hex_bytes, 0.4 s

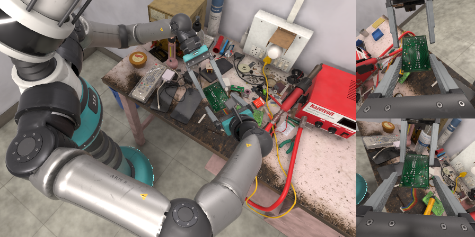R 143 611 402, -19 54 82, 88 -27 38, 80. L 120 611 456, 46 52 -72, -89 30 -35, 61. Camera 1563, 1 87 49, 100 -1 0

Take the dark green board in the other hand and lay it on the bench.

7EB7FB6748008008000007C77E998A85E7D07525BA
